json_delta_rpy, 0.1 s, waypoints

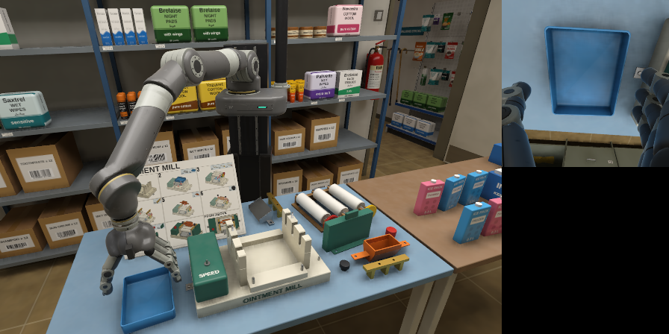R 752 -179 92, -1 1 -100, -46 89 2, 147, tips 0 -88 176, 30 82 178, 0 82 179, -30 85 178. Base. Camera 1247 193 664, -89 -13 -43, -13 99 -3

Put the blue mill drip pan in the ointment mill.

{"arm": {"position": {"x": 1.1, "y": 0.2, "z": -27.2}, "rotation": {"roll": -0.1, "pitch": -0.2, "yaw": 0.0}, "grip": 0.94, "thumb": {"thumb_x": 0.0, "thumb_y": 4.0, "thumb_z": 0.0}, "index": {"index_x": 0.0, "index_y": -2.5, "index_z": -0.6}, "middle": {"middle_x": 0.0, "middle_y": -2.5, "middle_z": -0.6}, "ring": {"ring_x": 0.0, "ring_y": -5.0, "ring_z": 0.0}}, "base": {"forward": 0.4, "left": 0.0, "turn_left": 0.0}}
